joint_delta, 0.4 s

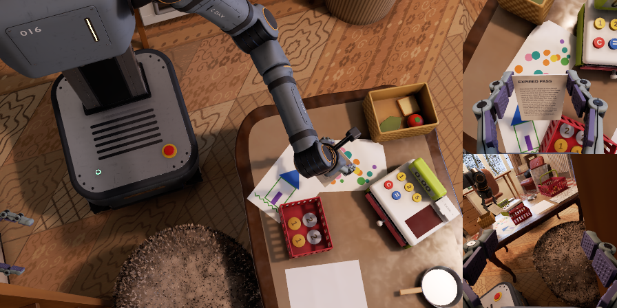R joints -22 39 84 139 -65 87, 404 -249 231, 50 86 -7, 78 -48 -40, 106. L joints 2 34 86 3 -96 -73, 396 530 164, -15 51 -85, 94 33 3, 69. Torso joints 539. Camera 694 146 1523, -27 9 -96, 30 95 0

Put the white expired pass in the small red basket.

R500500500500499499500 L624298406247585287493
